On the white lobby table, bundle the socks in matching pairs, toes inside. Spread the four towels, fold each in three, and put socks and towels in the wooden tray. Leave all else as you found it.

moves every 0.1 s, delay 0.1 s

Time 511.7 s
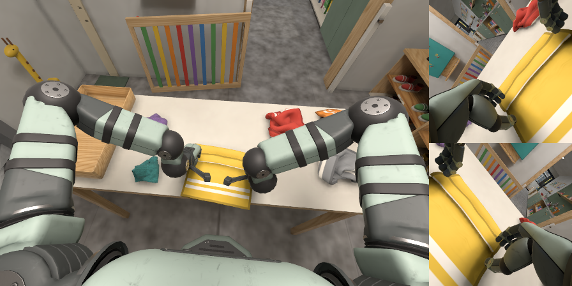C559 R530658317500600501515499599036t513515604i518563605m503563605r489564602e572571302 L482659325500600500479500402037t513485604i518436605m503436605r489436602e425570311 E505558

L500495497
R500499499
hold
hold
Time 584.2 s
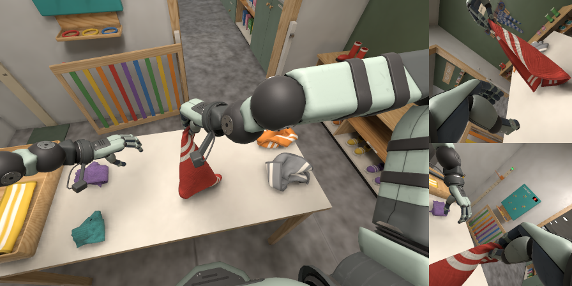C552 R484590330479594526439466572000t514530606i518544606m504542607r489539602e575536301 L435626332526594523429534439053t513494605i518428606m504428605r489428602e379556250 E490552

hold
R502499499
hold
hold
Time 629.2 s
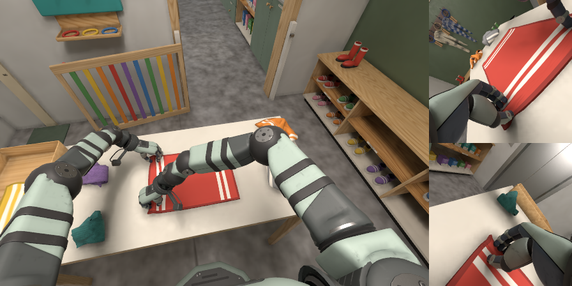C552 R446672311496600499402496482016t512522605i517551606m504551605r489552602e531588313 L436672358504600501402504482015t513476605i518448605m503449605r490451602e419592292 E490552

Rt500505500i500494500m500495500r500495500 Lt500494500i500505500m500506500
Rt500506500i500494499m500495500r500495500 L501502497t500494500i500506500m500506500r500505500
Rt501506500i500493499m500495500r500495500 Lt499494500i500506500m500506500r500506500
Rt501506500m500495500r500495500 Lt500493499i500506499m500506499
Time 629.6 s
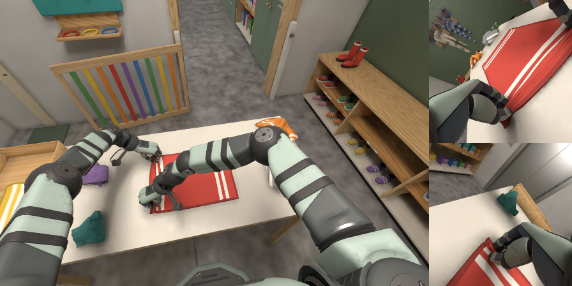C552 R445672311496600499402496482005t512527605i517544606m504545606r489546602e531588313 L437672358505600501402505482005t513471605i518454606m503455606r490457602e418592292 E490552

Rt501503499i500495498m500494499r500495500 Lt500496499i500507498m500507499
Rt501509497i500495498m500497498r500495500 Lt500489497i499506498m500504498
Rt502521493i499489496m500494497 Lt502478491i498512495m501506496
Rt504532486i498484492m501492495 Lt503468485i497517492m501509495
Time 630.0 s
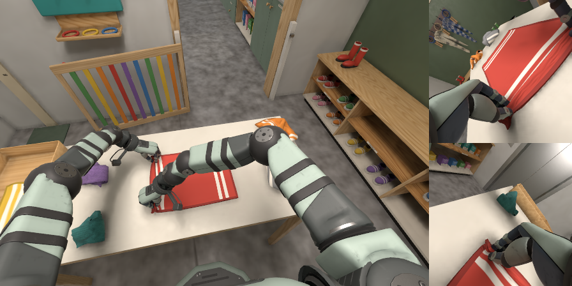C552 R445672311496600499402496482002t512526605i518541605m503542606r489540602e531588313 L437672358505600501402505482001t513471606i518457606m503458606r490462602e418592292 E490552

Rt504535484i497482491m501491495 Lt504466483i498519491m501510494
hold
Rt504533484
hold
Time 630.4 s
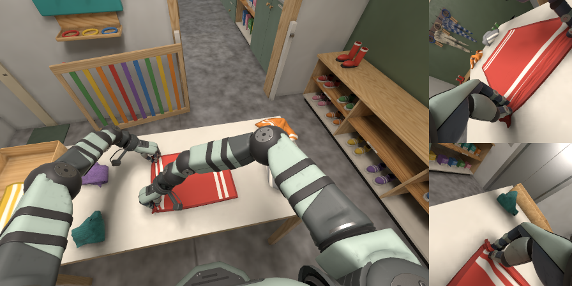C552 R445672312496600499402496482000t513528605i519542605m507541605r489539602e531588313 L437672358505600501402505482000t514469605i518457606m506459605r490462602e418592292 E490552

hold
R502500499 L502500497500500501500
R503498499 L503498497500500502500
R504496499500500501500 L504496498500500502500
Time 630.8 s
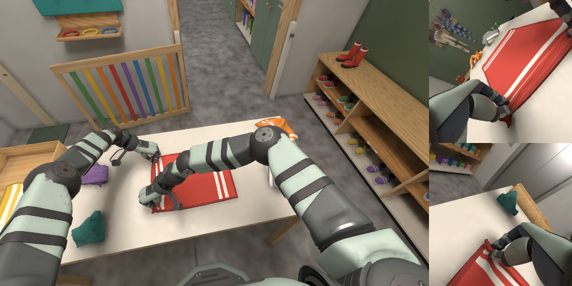C552 R446672312496600499402496482000t513529605i519542605m507541605r489539602e531588313 L437672357504600501402504482000t514469605i518457606m507459605r490462602e418591292 E490552

R505493499500500502500 L505493499500500502500
R509488500500500503500 L509488499501500504500
R513484501499500504500 L514483500501500507500
R516481502499500504500 L516480501501500508500
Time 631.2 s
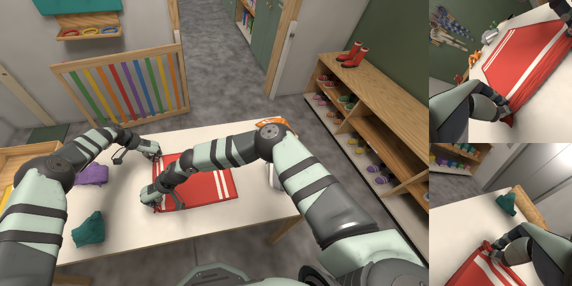C553 R448669311494600499402494482000t513529605i519542605m507541605r489539602e535586314 L439670357501600501402501482000t514469605i518457606m507459605r490462602e418585292 E490552

R516482502499500505500 L516481501501500508500
R515484502499500505500 L514484500501499507500
R514488502499500504500 L514488500501499507500
R513489502499500504500e521501501 L514490500501500507500
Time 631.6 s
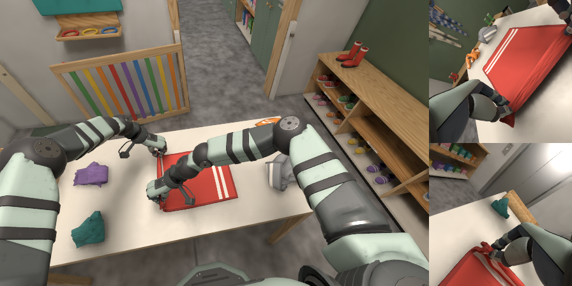C553 R454661312486599498403486482000t513529605i519542605m507542606r489538602e546582316 L445662358488599502402489481000t514470605i518457606m507459605r490462602e421572294 E490552

R513490502499500505500 L514489501501500507500
R514490502499500505500 L514489501501500507500e512492503
R515490502499500505500 L514490501501499507500e513493503
R517493502499499506500 L517493501502499507500
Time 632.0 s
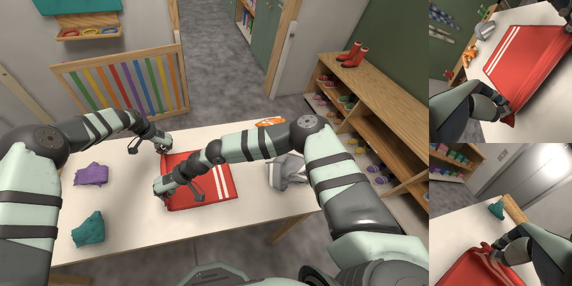C553 R459658313481598496404480483000t513529605i519542606m507542606r489538602e553583316 L450658359480598504404481481000t514470605i518457606m507459605r490462602e425567295 E490552

R520498502499499507500 L520497502502499508500
R522500503498500508500 L522499503502499509500
R521500503498500508500 L521500503502499509500
R514500502499500505500 L514500501
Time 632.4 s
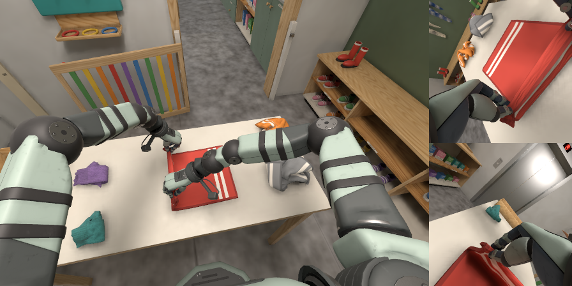C553 R467656315469595494407469483000t513529605i519542606m507542606r489538602e567585314 L458657361467594506407469478000t514470605i518457606m507459605r490462602e436564297 E490552

R505500500500500502500
L499499498500500500500
hold
hold
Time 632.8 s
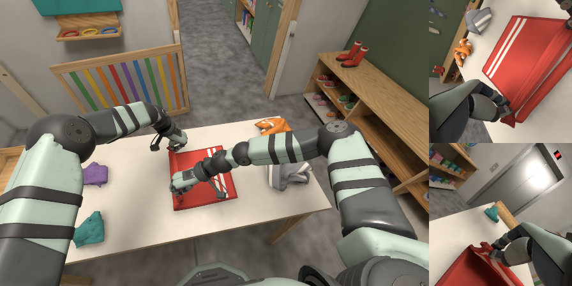C553 R469656315466594494408466483000t513529605i519542606m507542606r489538602e568585314 L460657361464593506408466478000t514470605i518457606m507459605r490462602e437564297 E490552

hold
R500499499 L500500499
R499500498
L499500498
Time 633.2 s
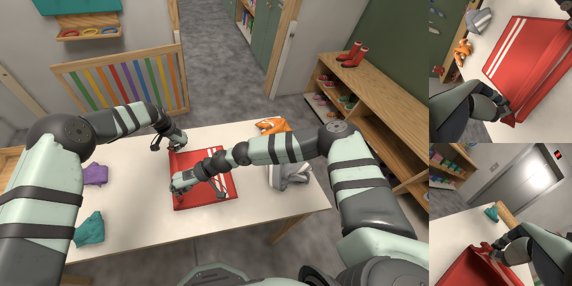C553 R469656315466594494408466483000t513529605i519542606m507542606r489538602e568585314 L460657361464593506408466478000t514470605i518457606m507459605r490462602e437564297 E490552

R499500499
hold
R500499499
hold
R503501499500500501500 L502501499500500501500
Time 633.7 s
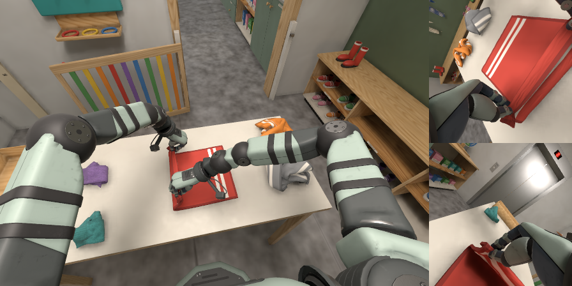C553 R469656315466594494408466483000t513529605i519542606m507542606r489538602e568585314 L460657361464593506408466478000t514470605i518457606m507459605r490462602e437564297 E490552

R508504500500500502500 L507504500501500503500
R513506500499500504500 L511506500501500504500
R515507500499500504500 L512507500501499504500
R515508500499500504500 L512507500501499504500
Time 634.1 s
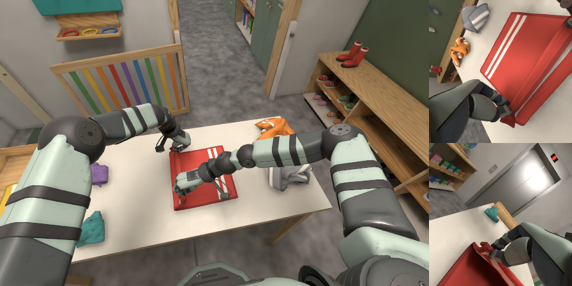C553 R473658316463593493409462483000t513529605i519542606m507542606r489538602e571587313 L464659362461592507410463478000t514470605i518457606m507459605r490462602e441565298 E490552

R513507500500500504500 L511507500501499504500
R511507500500500503500 L509507500501499504500
R509508500500500502500 L508508500501500503500
R507508500499500502500 L507507500501500502500
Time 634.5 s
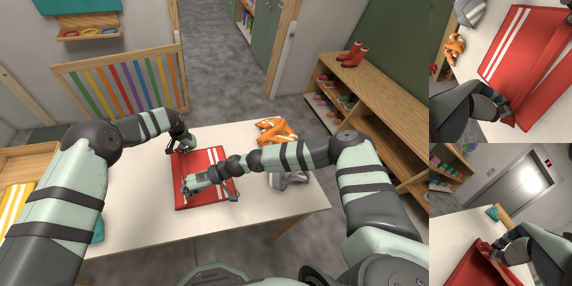C553 R478661316458591493411458483000t513529605i519543606m507542606r489538602e576590311 L468662362455589507412458476000t514470605i518457606m507459605r490462602e447569298 E490552

R506509500 L506508499
R506508500500500501500 L506508500500500502500
R506508500500500501500 L506508500501500502500
R505506500500500502500 L505506499
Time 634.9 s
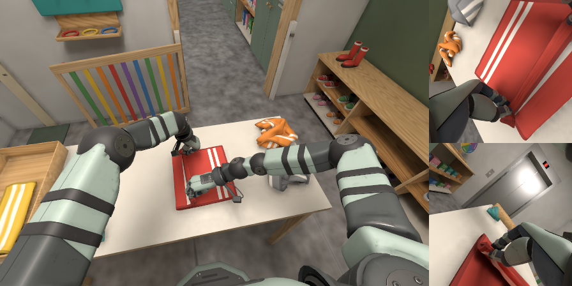C553 R481665317457590492412456483000t513529605i519543606m507542606r489538602e577592309 L471666363453588507414456476000t514470605i518457606m507459605r490462602e451573298 E490552

R502503499
hold
hold
hold
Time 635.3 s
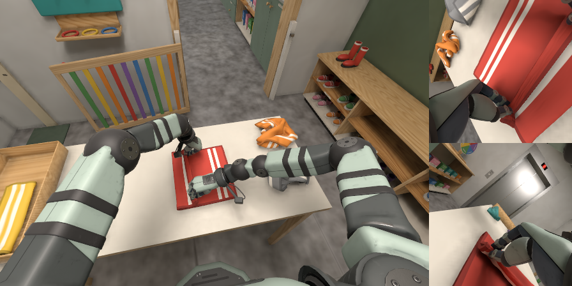C553 R482667317455589492413454483000t513529605i519543606m507542606r489538602e578594309 L472667363453588508414456476000t514470605i518457606m507459605r490462602e453574298 E490552

hold
hold
R499499499 L498499499
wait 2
R499499498 L499499498
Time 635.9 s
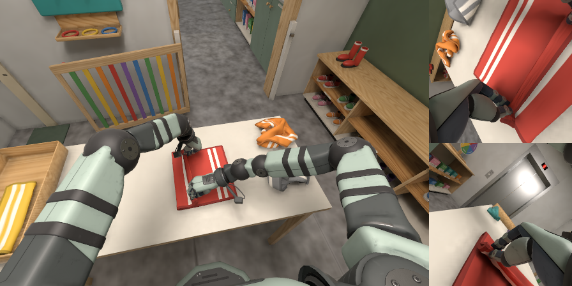C553 R482667317455589492413454483000t513529605i519543606m507542606r489538602e578594309 L472667363453588508414456476000t514470605i518457606m507459605r490462602e453574298 E490552

hold
Li497518491m498509495
R500499499t502521491i498491496m497498497r499507501 Lt501478491i499507497m497501498r499493501
Rt500499499i499509501m497513500r498518501 Lt499502498i499490500m497486500r498481501
Rt499482500i499522500m497523500r500527500 Lt498519499i500477500m499475501r498474500
Rt500478500i499522499r501522499 L500499498t499522499i499477499m499479500r501478499
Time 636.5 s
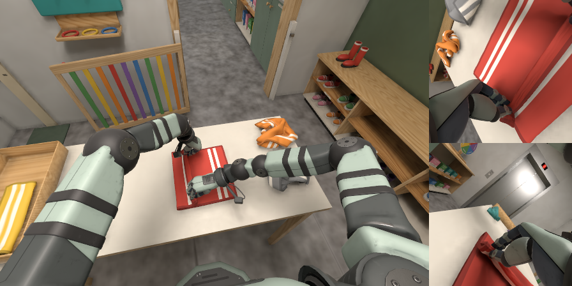C553 R482666317455589492413454483005t513530604i518547606m505549605r488549603e578593309 L471667363453588508414456475004t513469604i518453606m504452605r488451603e453574298 E490552

Rt500481500i499515499 Lt499519500i499482499
Rt500492499i500508499m500507499r501506499 Lt500508500i499493499m500494499r502494499
Rt500499500 Lt500502500
hold
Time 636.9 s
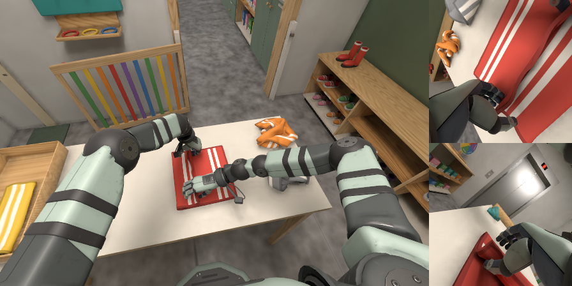C553 R482666317455589492413454483042t512510604i517565605m504565606r489567602e578593309 L472667363453588508414456475043t512489604i517432605m503435605r490434602e453574298 E490552

Lm500499500r500499500
hold
R500499499
L500498499
R500499499
R500498499
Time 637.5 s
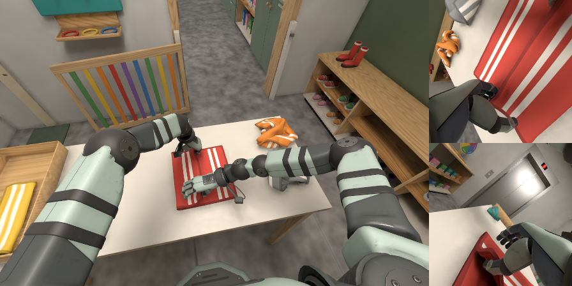C553 R482666317455589492413454483044t513511605i518568605m504568605r489568602e578593309 L472667363453588508414456476045t512489604i517432605m504432605r490432602e453574298 E490552

R501498499 L500499498
R501499499500500499500
R501498499500500498500 L501497499499500499500
R500497499501500497500e501498500 L501496499499500497500
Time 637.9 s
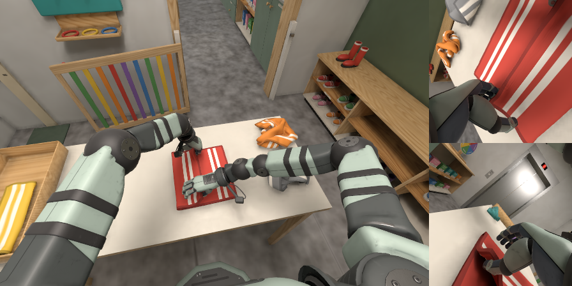C553 R482666317455589492412455483044t513511605i518568605m504568605r489568602e578593309 L472667363453588508414456476045t512489604i517432605m504432605r490432602e453574298 E490552

R501496499501500496500 L500496498499500496500
R501496499501500496500 L500495498500501496500
R501496499501500496500 L501495499500501495500
R501495499501500496500 L500495499499501495500
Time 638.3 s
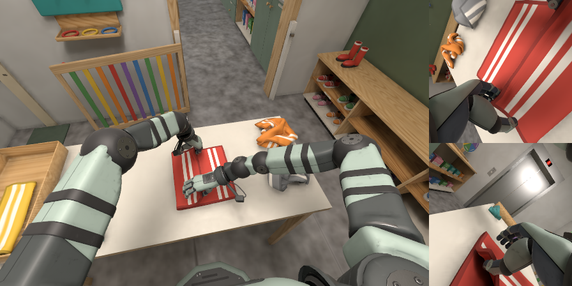C553 R483665317460591493410459483044t513511605i518568605m504568605r489568602e579591309 L473665363457590507412459477045t512489604i517432605m504432605r490432602e451574298 E490552

R500491499501500494500 L500491499498501493500
R500486499502500491500 L500485499499501491500
R500484499502500490500 L499482499499501490500
R499484498502500491500 L499483498498501490500
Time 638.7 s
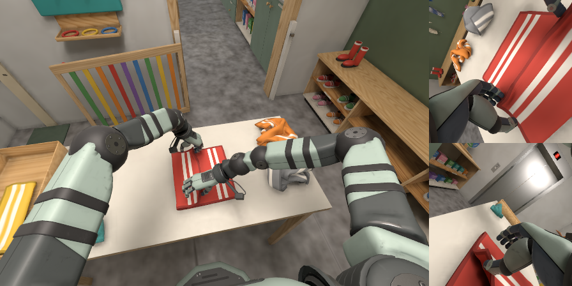C553 R484661317468595494407468482044t513511605i518568605m504568605r489568602e578585310 L473662363466594506408468478045t512489604i517432605m504432605r490432602e446572298 E490552

R499483498502500491500 L499484498498501490500
R500484499502500491500 L500484499498501491500
R500490499501500494500 L500489499499501494500
hold
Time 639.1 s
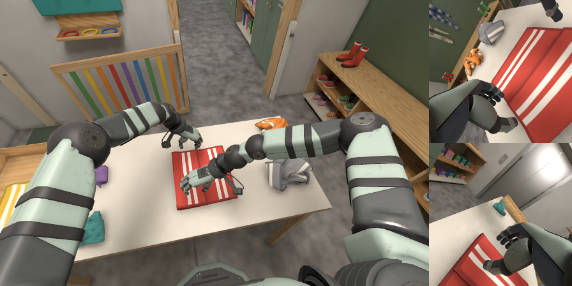C553 R484655317481598497404481482044t513511605i518568605m504568605r489568602e576576312 L474655363480598504404481481045t512489604i517432605m504432605r490432602e440569298 E490552

R500499499
hold
hold
hold
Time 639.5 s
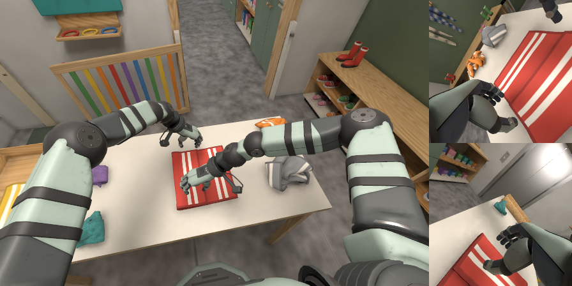C553 R484654317483599497403483482044t513511605i518568605m504568605r489568602e575575312 L474654363482598504403483481045t512489604i517432605m504432605r490432602e439569298 E490552

hold
L500500498
hold
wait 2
R516497505501500497500t500504500i500496500m500497500r500496500 L494497493499500497500t500496500i500504500m500503500r500503500
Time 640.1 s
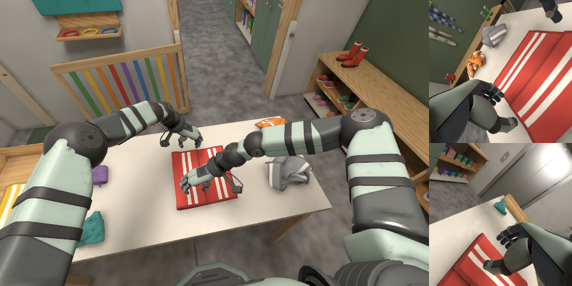C553 R484654317483599497403483482044t513511605i518568605m504568605r489568602e575575312 L474655363482598504403483481045t512489604i517432605m504432605r490432602e439569298 E490552

R532495511501500494500t500506500i500495500m500496500r500495500 L489494488498500493500t500495500i500505500m500505500r500505500
R539494514501500492500i500495500m500495500r500495500e519486492 L486492486498500491500t500495500
R539495514502500492500t500505500i500495500m500496500r500495500e518489491 L487493485499500491500t500496500i500504500m500505500r500505500
R540495515502500492500t500500499i500499500m500498501 L487493486499500492500t500501500i501500500m499500500
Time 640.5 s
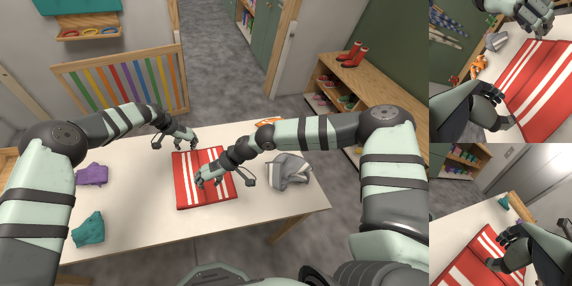C553 R500652323493600499402493482033t513517605i518562605m504563605r489563602e583570309 L470652358493600501402493481035t513484604i517437605m504437605r490437602e429566296 E490552

R537495515501500492500t500507499i500496500m500499500 L490494485498500492500t500493499i500504500m500502500
R524496525501500495500t500501500i500499500 L498495478t500499500i500501500
R510499534t500502500i500498500m500499500 L507498470t500498500m500501500e483491493
R502499540t500508498i500495499m500496499 L513499466t501490498i500505499m500504499
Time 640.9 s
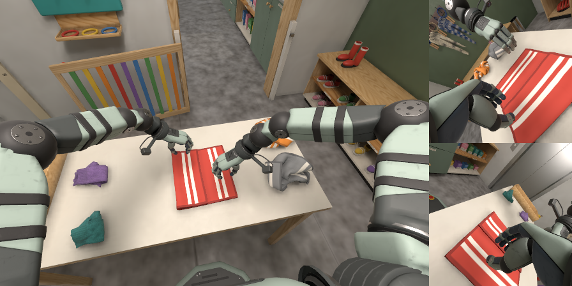C553 R511650331500600500402500482028t513520604i518560605m504562605r489560602e586566307 L468650351500600500402500481030t513481604i517439605m503439605r490439602e421564294 E490552

R501500540t500499500i500501500m500498500 L513500465t500500501i500501500m500501500
R502500539 L513500465t500496500i500502500m500501500
R502500539 L513500465t499505501i500498501m500499501
R502499540i500501500 L514500465t500503500
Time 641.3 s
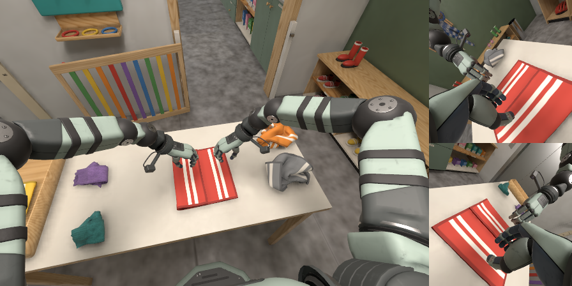C553 R512651349500600500402500482027t513520604i518560605m504560605r489560602e578566311 L474651337500600500402500481025t513478604i517441605m503441605r490439602e416559290 E490552

R501500538 L515500468
R497503527 L525502478500501499500
R493505515500500500500 L535505488e516510510
R492506510500500501500 L540507493500500499500e523513513
